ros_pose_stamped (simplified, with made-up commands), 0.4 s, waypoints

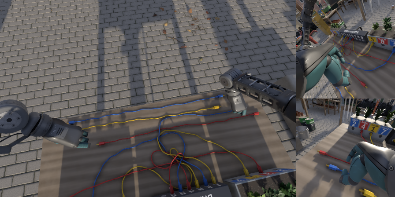R 386 -544 49, 2 -39 -92, -100 -3 -1, 15, tips 17 26 106, 17 68 108, 6 44 74, -10 40 66. L 324 221 252, -2 0 -100, 43 90 -1, 14, tips 17 -26 106, 17 -68 108, 6 -43 74, -10 -40 66. Base. Camera 217 -11 792, 39 -8 -92, -19 -98 0
right_pose: {position: {x: 0.3861, y: -0.5441, z: 0.0491}, orientation: {x: 0.702, y: -0.684, z: 0.147, w: 0.134}}
right_gripper: {position: 0.0147}
right_thumb: {thumb_x: 0.0171, thumb_y: 0.0263, thumb_z: 0.1063}
right_index: {index_x: 0.0174, index_y: 0.0681, index_z: 0.1078}
right_middle: {middle_x: 0.0063, middle_y: 0.0438, middle_z: 0.0742}
right_ring: {ring_x: -0.0099, ring_y: 0.0405, ring_z: 0.0660}
left_pose: {position: {x: 0.3239, y: 0.2212, z: 0.2515}, orientation: {x: -0.220, y: -0.976, z: 0.002, w: 0.009}}
left_gripper: {position: 0.0141}
left_thumb: {thumb_x: 0.0167, thumb_y: -0.0265, thumb_z: 0.1063}
left_index: {index_x: 0.0171, index_y: -0.0680, index_z: 0.1079}
left_middle: {middle_x: 0.0058, middle_y: -0.0432, middle_z: 0.0740}
left_ring: {ring_x: -0.0099, ring_y: -0.0401, ring_z: 0.0657}
base: {forward: 0.0000, left: 0.0000, turn_left: 0.000}

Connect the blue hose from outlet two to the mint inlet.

right_pose: {position: {x: 0.3819, y: -0.5806, z: 0.0072}, orientation: {x: 0.713, y: -0.673, z: 0.145, w: 0.134}}
right_gripper: {position: 0.0144}
right_thumb: {thumb_x: 0.0166, thumb_y: 0.0259, thumb_z: 0.1064}
right_index: {index_x: 0.0174, index_y: 0.0680, index_z: 0.1077}
right_middle: {middle_x: 0.0063, middle_y: 0.0438, middle_z: 0.0743}
right_ring: {ring_x: -0.0099, ring_y: 0.0404, ring_z: 0.0661}
left_pose: {position: {x: 0.3239, y: 0.2211, z: 0.2516}, orientation: {x: -0.219, y: -0.976, z: 0.002, w: 0.009}}
left_gripper: {position: 0.0148}
left_thumb: {thumb_x: 0.0167, thumb_y: -0.0266, thumb_z: 0.1062}
left_index: {index_x: 0.0176, index_y: -0.0685, index_z: 0.1082}
left_middle: {middle_x: 0.0057, middle_y: -0.0433, middle_z: 0.0742}
left_ring: {ring_x: -0.0099, ring_y: -0.0401, ring_z: 0.0658}
base: {forward: 0.0001, left: 0.0000, turn_left: 0.000}
